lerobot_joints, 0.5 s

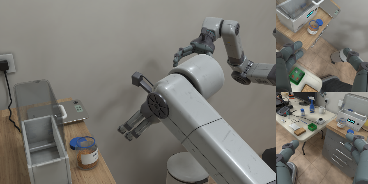R joints 75 47 -23 134 106 -68 77, 518 -47 231, 13 91 -40, 99 -8 15, 102, tips 0 -60 146, 12 59 147, -12 59 147. L joints 75 91 -22 108 -68 75 -76, 562 366 245, 61 -40 -68, -25 -92 32, 89, tips 0 56 146, 12 -50 147, -12 -50 147. Torso joints 104. Camera 344 934 613, 32 -84 -44, -93 -36 0
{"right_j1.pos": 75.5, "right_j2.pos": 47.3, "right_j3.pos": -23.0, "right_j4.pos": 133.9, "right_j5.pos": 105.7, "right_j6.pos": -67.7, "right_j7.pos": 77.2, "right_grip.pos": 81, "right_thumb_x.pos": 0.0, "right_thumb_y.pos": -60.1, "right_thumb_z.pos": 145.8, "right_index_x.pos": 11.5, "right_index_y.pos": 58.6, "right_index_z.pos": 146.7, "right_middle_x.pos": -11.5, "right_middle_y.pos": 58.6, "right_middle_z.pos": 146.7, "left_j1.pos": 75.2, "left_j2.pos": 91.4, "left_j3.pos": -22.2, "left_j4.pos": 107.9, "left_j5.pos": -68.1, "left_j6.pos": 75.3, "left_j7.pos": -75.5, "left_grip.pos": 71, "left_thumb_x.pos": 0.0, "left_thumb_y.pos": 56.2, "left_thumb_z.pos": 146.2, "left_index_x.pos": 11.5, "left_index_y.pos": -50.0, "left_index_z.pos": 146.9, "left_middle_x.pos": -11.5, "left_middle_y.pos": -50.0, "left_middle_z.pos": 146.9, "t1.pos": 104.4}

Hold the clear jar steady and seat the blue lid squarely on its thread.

{"right_j1.pos": 75.1, "right_j2.pos": 42.0, "right_j3.pos": -35.9, "right_j4.pos": 136.7, "right_j5.pos": 83.5, "right_j6.pos": -60.1, "right_j7.pos": 88.2, "right_grip.pos": 82, "right_thumb_x.pos": 0.0, "right_thumb_y.pos": -61.0, "right_thumb_z.pos": 145.6, "right_index_x.pos": 11.5, "right_index_y.pos": 59.6, "right_index_z.pos": 146.7, "right_middle_x.pos": -11.5, "right_middle_y.pos": 59.6, "right_middle_z.pos": 146.7, "left_j1.pos": 94.9, "left_j2.pos": 65.6, "left_j3.pos": -33.6, "left_j4.pos": 100.3, "left_j5.pos": -90.5, "left_j6.pos": 93.5, "left_j7.pos": -24.7, "left_grip.pos": 67, "left_thumb_x.pos": 0.0, "left_thumb_y.pos": 52.2, "left_thumb_z.pos": 146.2, "left_index_x.pos": 11.5, "left_index_y.pos": -50.6, "left_index_z.pos": 146.9, "left_middle_x.pos": -11.5, "left_middle_y.pos": -50.6, "left_middle_z.pos": 146.9, "t1.pos": 103.0}
